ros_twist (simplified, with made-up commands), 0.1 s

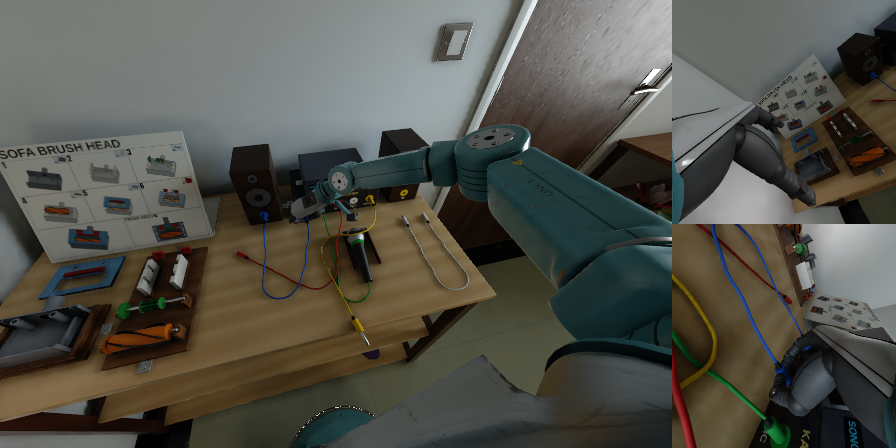R 641 -135 36, 43 -6 -90, 14 99 0, 3, tips 18 33 107, 20 58 109, 7 45 63. L 418 379 418, 0 0 -100, -100 0 0, 96, tips 15 12 123, 21 -106 124, 4 -106 125. Base. Head -23 47. Camera 162 -31 530, 63 -27 -73, -39 -92 0

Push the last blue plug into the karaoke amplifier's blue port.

right_twist: {linear: {x: 0.013, y: 0.000, z: -0.003}, angular: {x: 0.00, y: 0.00, z: 0.00}}
right_gripper: {position: 0.000}
right_thumb: {thumb_x: 0.000, thumb_y: 0.000, thumb_z: 0.000}
right_index: {index_x: 0.000, index_y: 0.000, index_z: 0.000}
right_middle: {middle_x: 0.000, middle_y: 0.000, middle_z: 0.000}
left_twist: {linear: {x: 0.000, y: 0.000, z: 0.000}, angular: {x: 0.00, y: 0.00, z: 0.00}}
left_gripper: {position: 0.096}
left_thumb: {thumb_x: 0.000, thumb_y: 0.000, thumb_z: 0.000}
left_index: {index_x: 0.000, index_y: 0.000, index_z: 0.000}
left_middle: {middle_x: 0.000, middle_y: 0.000, middle_z: 0.000}
cmd_vel: {linear: {x: 0.000, y: 0.000}, angular: {z: 0.00}}
head: {pan: 0.00, tilt: 0.00}
